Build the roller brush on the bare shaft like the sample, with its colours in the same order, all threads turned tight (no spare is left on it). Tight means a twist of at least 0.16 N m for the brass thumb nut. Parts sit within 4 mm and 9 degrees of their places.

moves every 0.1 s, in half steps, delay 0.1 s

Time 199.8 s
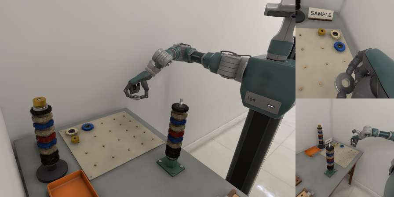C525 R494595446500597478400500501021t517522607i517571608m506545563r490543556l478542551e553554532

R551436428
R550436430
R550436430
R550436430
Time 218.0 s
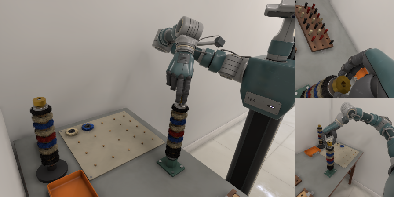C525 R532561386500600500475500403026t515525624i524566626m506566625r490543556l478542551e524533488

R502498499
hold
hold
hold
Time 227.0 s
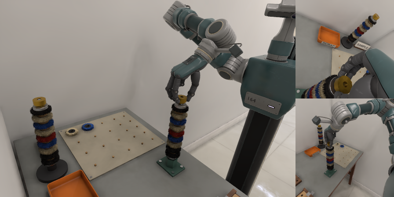C525 R532561386500600500402500482025t515526624i524565625m506567625r490540561l479540555e534504472

R502500500500602500500e529468410
R502500500500602500500r500501497l500501498
R502498500502602500500
R502500500502602500500e515500432
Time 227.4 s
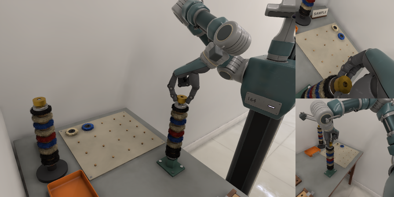C525 R532561386500600499412500548025t515526624i524565625m506567625r490541558l479540553e540497453

R502500500500602500500r499501499l500501499
R504498501500602500500
R502500500502602500500e501514463
R504500501502602500500t503516496r500501499
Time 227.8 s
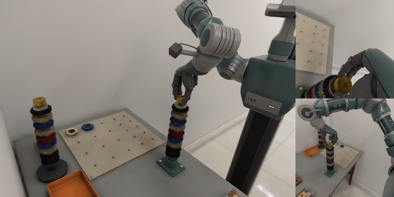C525 R532561386500600500480500598025t515526624i524565625m506567625r490542557l478542551e542498441

R504498501500602502500
R504498501500602502500e491510502
R504500501500602500500
R504498499500602500500e466528539
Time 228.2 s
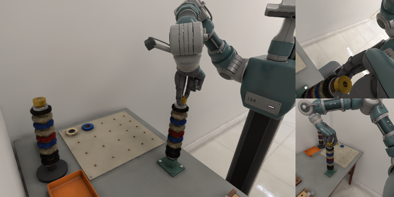C525 R532561386499600500554500584025t516527624i524565625m506567625r490543556l478542551e541500438

R504498501500604500500e450542562
R504500501500604500500e455536573
R504498499500602500500e465530584
R504498499500602500500e471532592
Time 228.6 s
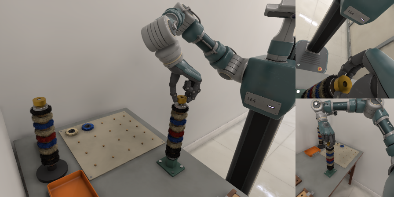C525 R532561386500600500595500531024t516527624i524565625m506567625r490543556l478542551e533506450

R504498499500602500500e482530598
R504498499500600500500e493522595
R504498499500584500500e499514578
R504496499500562500500
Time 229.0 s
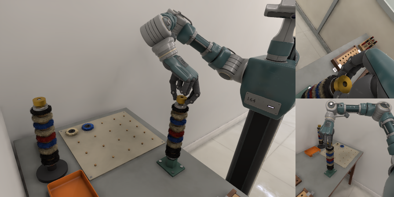C525 R533562386500600500586500450024t516527624i524565625m506567625r490543556l478542551e529511471

R502496499500534500500
R502498499
hold
hold
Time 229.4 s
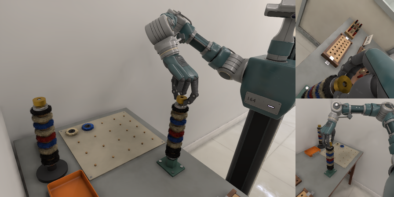C525 R533562386500600500574500432025t516526624i524565625m506567625r490543556l478542551e530511478

R502496500t501512497i499494498m500494498
R504496501500496502500t500504499i500498499m500498499
R504496501500476502500t500499500i500501500m500501500
R504496501500452500500t500499500i500501500m500501500
R502498499500426500500t500498500i500502500m500502500
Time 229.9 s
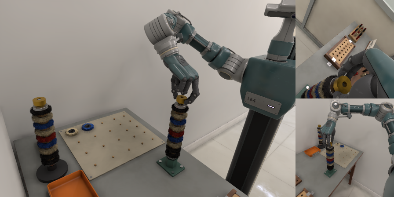C525 R533561386500600500582500442027t517525624i525566625m506568625r490543556l478542551e530512477

R502500499500408500500t499498500i500502500m500502500
R502502499500400500500t499495500i500507500m500506500r500499501l500499501
R502502500502396500500t499494500i499509500m500506500r500497503l500500503e500508409
R503500503502396500500i499506500r500498506l500499504
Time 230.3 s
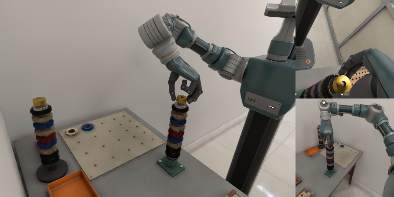C525 R532561386500600499600500498034t516522624i525570625m507571625r490542556l478542551e527515461

R504500501502398500500e515496425
R502502499500400500500m500501500r500500503l501498504e542452430
R502500499500400500500r500500502e567418436
R504496501501400502500r500500502l501499503e567424453
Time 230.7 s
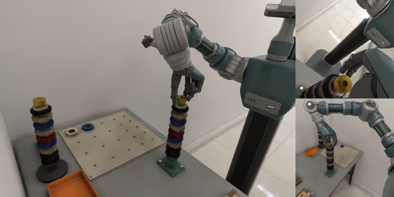C525 R532562386501600499567500574044t516518624i524576625m507576625r490540562l478540557e531511444

R503498503501398502500t499500500r500500502e544454474
R500500502500398500500r500500502
R500500500500398500500r500500502l500500501e508488510
R502500499500398500500e520472519
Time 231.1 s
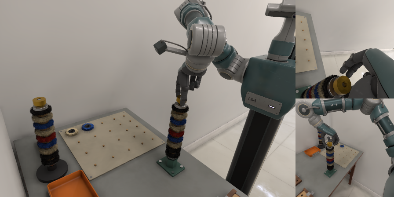C525 R532561386500600500496500600044t515517624i524576625m507576625r490540565l479539559e541500439

R505498497500398500500e519468532
R505498497500398500500
R504500499500398500500e487496561
R502500500498398500500
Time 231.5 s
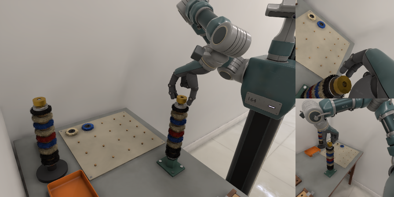C525 R532561386500600500434500576044t515517624i524576625m507576625r490540566l479539560e543495446

R504498499498398500500
R504500499500398500500
R504500499500398500500
R504500499500398500500
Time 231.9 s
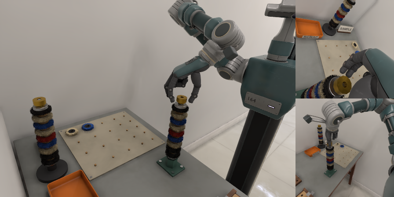C525 R532562386500600500400500498044t515517624i524576625m507576625r490540566l479539560e537499463

R504500501498398500500
R504498501498398500500e478568589
R504500501498402500500
R504500499498416500500
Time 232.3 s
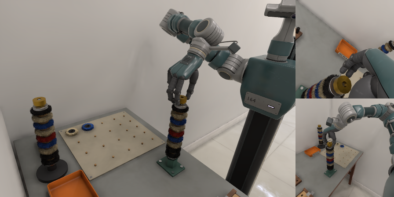C525 R532561386500600500430500429044t515517624i524576625m507576625r490540566l479539560e531512482

R502500499500436500500
R502498499500464500500
hold
hold
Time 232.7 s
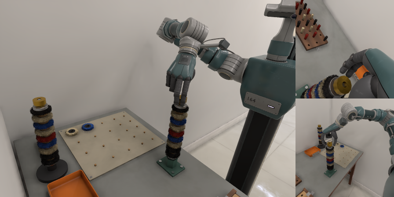C525 R533562386500600500463500407044t515517624i524576625m507576625r490540566l479539560e529521490

R502500500500500500500
hold
hold
R502500499500506500500t500502500i500498500m500498500
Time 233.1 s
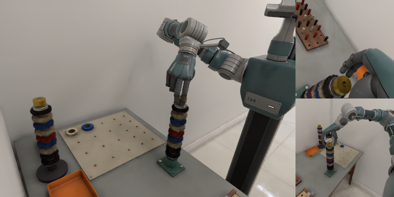C525 R532562386500600500463500407044t515517624i524576625m507576625r490540566l479539560e529521490

R502500499500510500500t500505500i500495500m500495500
R504498499500508500500i500495500
Rt500504500i500495500m500495500
Rt500504500i500495500m500495500
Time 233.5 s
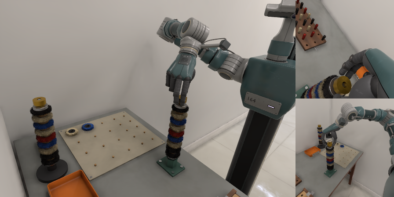C525 R532562386500600500458500409036t515521624i524572625m507572625r490540566l479539560e529521489

R502500500t500504500i500495500m500495500
Rt500499500i500495500m500495500
R502500499500504500500i500495500m499500500
R502500499500518500500t500506499i500499499m500499499e505486497
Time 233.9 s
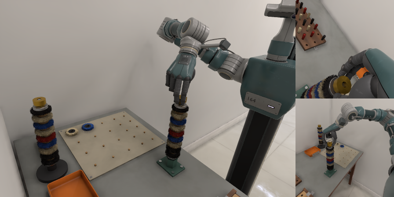C525 R532562386500600500458500409029t515522625i524566626m507566625r490540566l479539560e529521489

R504500501500538500500t501515497i499498499m500496498r500501498l500500498
R504500501502566500500t502516497i499497499r500500497l501500497
R502500499502590500500t503512498i499495499m500494499r500500497e515440442
R503500497502600500500i499494498m500494498r500500497l501501497
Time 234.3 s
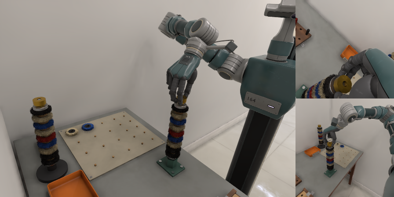C525 R532562386500600500434500425027t514525624i524566625m506567625r490540564l479539558e530515485

R502500499502602500500t502513497i499493498m499493498r500500497e526436414
R500500498500604500500t502515496i499493498m499492497r500500497l500500498
R502500500502604500500t503517495i499492498r500500497l500500498
R502500500502604500500l500500498e527468408
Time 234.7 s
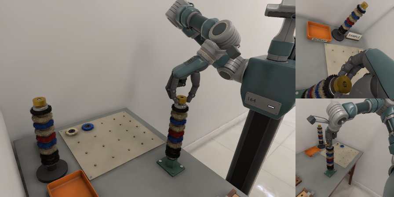C525 R532562386500600499400500501026t514525624i524566625m506566625r490540560l479540554e535501467

R502500500502604500500r500501497l500501498
R502500500502602500500l500501498
R502500500500602500500e517500432
R502500500500604500500r499501499l500501499
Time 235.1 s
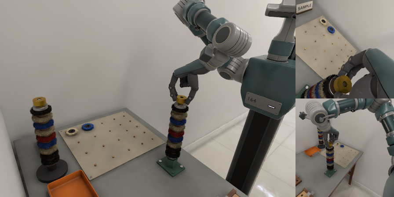C525 R532562386500600500429500571026t515525624i524565625m506566625r490541557l478541552e540497449

R502500500500604498500
R502500500500602498500e501512463
R504500501500602500500t503517496r500502499
R504500501500604500500
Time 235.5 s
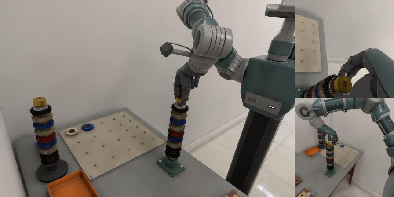C525 R532562386500600500499500600026t514525624i524566625m506566625r490542556l478542551e542498439

R502500500500604500500e489512501
R502500500500602500500
R504498501500602500500e463528540
R504500501500604500500e447544563
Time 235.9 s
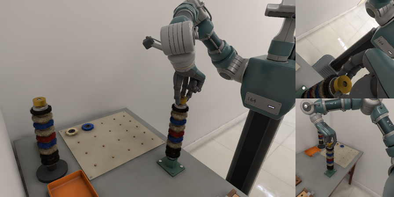C525 R532562386500600500569500572026t515525624i524566625m506566625r490543556l478542551e541500439

R502500500500604500500e451542579
R504498501500602500500e464532586
R504498499500602500500e472530594
R504498499500604502500e482528598
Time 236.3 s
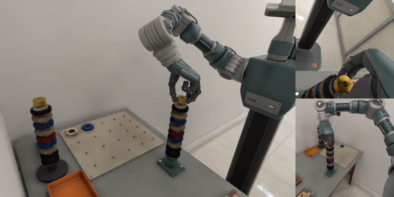C525 R532562386500600501600500503026t515525624i524566625m506566625r490543556l478542551e531508455

R504498499498600501500e494520599
R504498499498584501500e500514582
R504498499498562501500
R502498499498534501500
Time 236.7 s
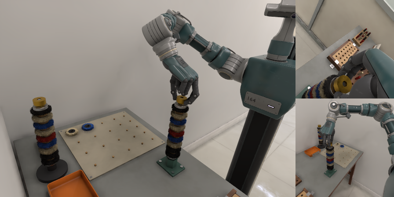C525 R533562386500600501583500445026t515525624i524566625m506566625r490543556l478542551e529512474

Rt503514497i499493498m500493498
R502498499500502500500t502511498i499494499m500494498
hold
Rt501509498i499496499m500496499
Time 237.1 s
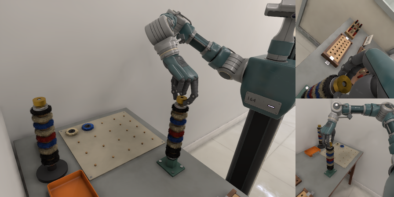C525 R533562386501600500574500433026t515525624i524566625m506566625r490543556l478542551e530512478

Rt501503499i500498499m500499499
R502496499500496502500t500499500i500501500m500501500
R502496499500476502500t500499500i500501500m500501500
R504498501500452500500t500498500i500502500m500502500
R504500501500426500500t500498500i500502500m500502500
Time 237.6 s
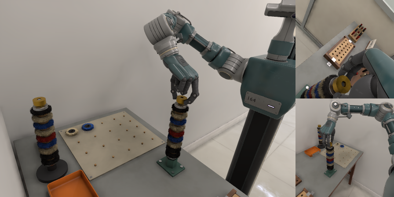C525 R532561386500600500579500438029t515523624i524568626m506568625r490543556l478542551e529512476

R502500500500408500500t500495500i500506500m500506500r500499501l500499501
R502500499500400500500t500495500i500507500m500508500r500499502l500500503e494510408
R504500499500398500500m500506500r500498506l501498505
R504500501500398500500m500502500r500499504l500499503
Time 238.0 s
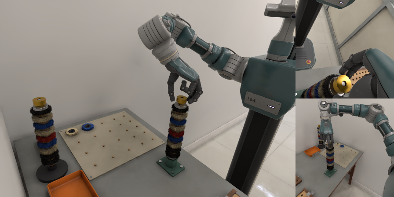C525 R532561386500600499600500498040t515519624i524573626m506574625r490542557l478541552e527515460

R502500500502398500500r500499507l501498505e513498425
R502502500502398500500r500499505e542452430
R504500499500400502500r500499503e567418438
R504496499500400502500r500500501l500500501e566426452
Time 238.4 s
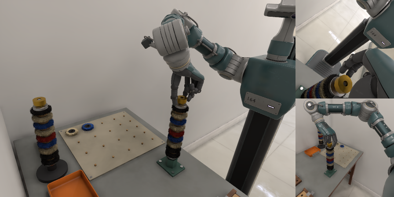C525 R532562386501600500573500568044t515517624i524576626m506576625r490540565l479539558e531512444

R502498500500398502500r500500501e544454472
R500500502500398500500
R500500500500398500500e510484509
R502500499500398500500e520470519
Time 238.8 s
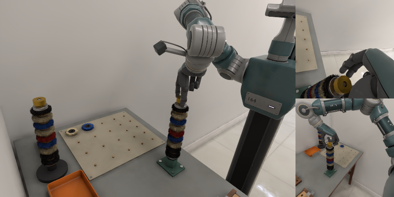C525 R532562386500600500496500600044t515517624i524576626m506576625r490540566l478539559e541500439

R505498497500398500500e516470533
R506498500500398500500
R504500501498398500500
R502500500498398500500e482504572
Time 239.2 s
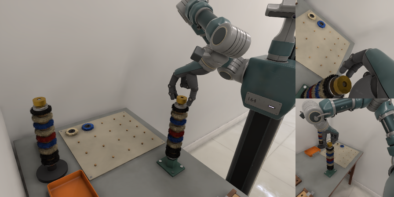C525 R532562386500600500435500576044t515517624i524576626m506576625r490540566l478539559e543495446

R502498499500398500500
R507498498500398500500
R504500499498398500500
R502500500498398500500
